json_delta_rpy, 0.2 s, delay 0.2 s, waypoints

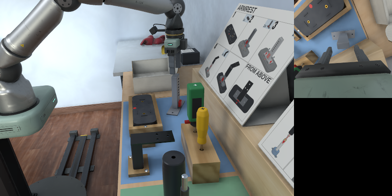R 690 -12 180, 0 0 -100, 46 89 0, 66. Camera 534 -879 485, 4 90 -44, 99 -8 -7

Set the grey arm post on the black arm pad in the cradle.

{"arm": {"position": {"x": 0.2, "y": 0.6, "z": -6.5}, "rotation": {"roll": 0.0, "pitch": -0.1, "yaw": 0.1}}}
